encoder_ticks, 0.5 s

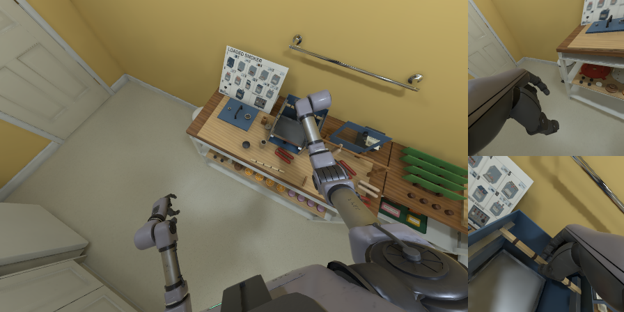R joints 28 24 65 -1 -65 37, 591 -552 239, -1 -3 -100, 73 -68 1, 6, tips 15 34 125, 21 56 125, 5 55 125, -12 43 56, -28 40 50. L joints -22 1 114 11 -54 10, 362 237 126, 2 -27 -96, -99 -13 1, 36, tips 15 -11 124, 24 -81 126, 5 -43 74, -11 -40 66, -27 -38 59. Torso joints 708. Base. Camera 213 -19 935, 34 -12 -93, -33 -94 0
2368,2326,2792,2034,1311,2466,6,15,34,125,21,56,125,5,55,125,-12,43,56,-28,40,50,1803,2064,3343,2170,1430,2166,36,15,-11,124,24,-81,126,5,-43,74,-11,-40,66,-27,-38,59,708,0,0,2048

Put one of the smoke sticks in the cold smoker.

2371,2327,2788,2036,1311,2463,23,15,27,124,22,65,125,5,67,125,-12,41,60,-27,39,54,1804,2063,3343,2170,1430,2165,36,15,-10,124,23,-81,126,5,-43,74,-11,-40,65,-27,-38,59,708,0,0,2048
